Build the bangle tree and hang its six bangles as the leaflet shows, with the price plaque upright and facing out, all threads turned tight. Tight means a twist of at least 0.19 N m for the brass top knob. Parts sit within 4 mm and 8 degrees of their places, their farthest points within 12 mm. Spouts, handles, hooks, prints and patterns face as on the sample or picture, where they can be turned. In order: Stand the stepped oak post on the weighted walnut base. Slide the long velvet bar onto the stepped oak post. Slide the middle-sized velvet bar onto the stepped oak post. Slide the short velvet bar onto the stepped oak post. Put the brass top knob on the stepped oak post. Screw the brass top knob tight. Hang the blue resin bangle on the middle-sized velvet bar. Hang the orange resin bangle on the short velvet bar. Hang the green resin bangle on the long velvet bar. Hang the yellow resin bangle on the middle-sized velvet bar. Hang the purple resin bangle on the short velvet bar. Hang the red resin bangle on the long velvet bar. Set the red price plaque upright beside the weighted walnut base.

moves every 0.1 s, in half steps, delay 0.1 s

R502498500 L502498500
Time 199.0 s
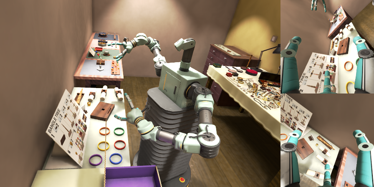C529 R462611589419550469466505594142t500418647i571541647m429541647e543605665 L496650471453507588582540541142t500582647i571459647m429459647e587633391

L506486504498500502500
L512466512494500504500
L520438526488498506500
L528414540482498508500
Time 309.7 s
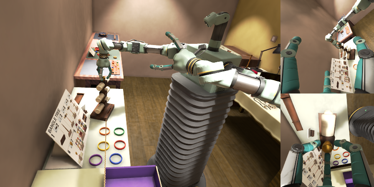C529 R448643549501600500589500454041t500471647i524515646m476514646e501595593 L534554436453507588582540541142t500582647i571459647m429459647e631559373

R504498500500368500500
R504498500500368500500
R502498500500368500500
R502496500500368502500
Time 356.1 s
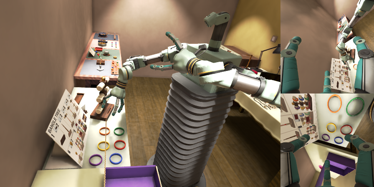C529 R476664474474589463596518477103t500440647i552530647m448530647e502621564 L534554436453507588582540541142t500582647i571459647m429459647e631559373

R535558428502442536500
R535558428504442538500
R533560428504444538500
R533564428504446540500
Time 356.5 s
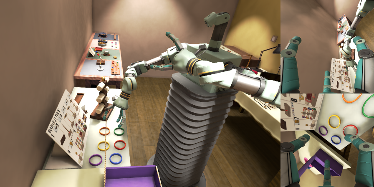C529 R480673462470585456593536506103t500440647i552530647m448530647e505627558 L534554435453507588582540541142t500582647i571459647m429459647e631559373

R531566430502448542500
R531568430504448544500
R529570434504450546500
R525572436504452544500
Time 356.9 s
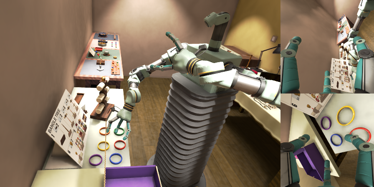C529 R486687448465577447571559538103t500440647i552530647m448530647e511636548 L534554435453507588582540541142t500582647i571459647m429459647e631559373

R519568446504458542500
R512560456504466536500
R506548472502476530500
R502534482502482522500
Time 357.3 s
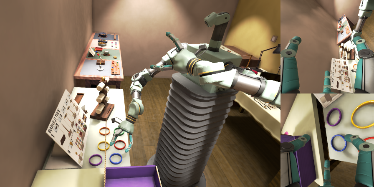C529 R488697439462571440547570553103t500440647i552530647m448530647e514639542 L534554435453507588582540541142t500582647i571459647m429459647e631559373

R500520492
hold
hold
hold
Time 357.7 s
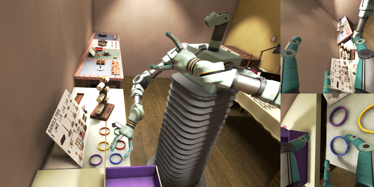C529 R488702436460567438536574557103t500440647i552530647m448530647e516641540 L534554435453507588582540541142t500582647i571459647m429459647e631559373

hold
hold
hold
R500496506
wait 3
